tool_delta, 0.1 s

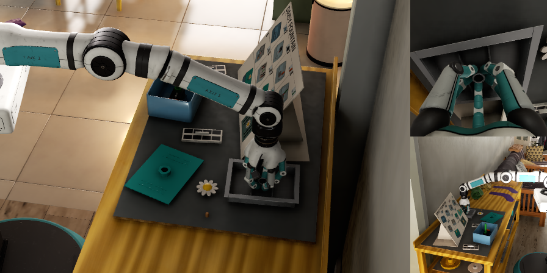R 154 1305 1280, 0 100 0, -31 0 95, 21, tips 0 -17 146, 16 -5 146, 11 15 146, -12 16 146, -18 -6 146. Base. Camera 1338, 0 67 75, 100 0 0

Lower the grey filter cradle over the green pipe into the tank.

R500499491500500500485t500510494i484505491m492488492r510488492l515504491 B500500500
